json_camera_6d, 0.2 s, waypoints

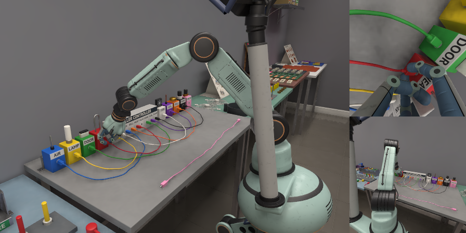R -295 111 1129, -43 71 55, -71 -65 27, 18, tips 0 28 100, 12 0 143, -11 0 142. Base. Camera 1354, 1 -94 -34
{"arm": {"position": [-0.295, 0.111, 1.129], "rotation": [-0.548, 0.277, -0.789, -0.715, -0.645, 0.270], "gripper": 0.018, "thumb": [0.000, 0.028, 0.100], "index": [0.012, 0.000, 0.143], "middle": [-0.011, 0.000, 0.142]}, "base": [0.000, 0.000, 0.000]}

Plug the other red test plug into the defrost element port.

{"arm": {"position": [-0.296, 0.111, 1.130], "rotation": [-0.548, 0.277, -0.789, -0.714, -0.646, 0.270], "gripper": 0.015, "thumb": [0.000, 0.028, 0.100], "index": [0.015, 0.004, 0.141], "middle": [-0.015, 0.004, 0.140]}, "base": [0.000, 0.000, 0.000]}
